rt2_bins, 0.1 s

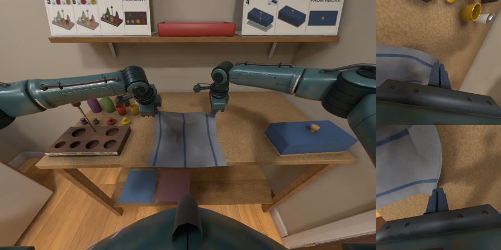R 590 -118 121, 23 0 -97, 97 1 23, 3. L 564 143 155, 52 0 -85, 85 0 52, 2. Base. Head 0 41. Camera 114 0 470, 75 0 -66, 0 -100 0

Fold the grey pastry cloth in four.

0 123 127 133 129 120 128 242 126 128 129 128 128 128 255 128 128 128 128 128
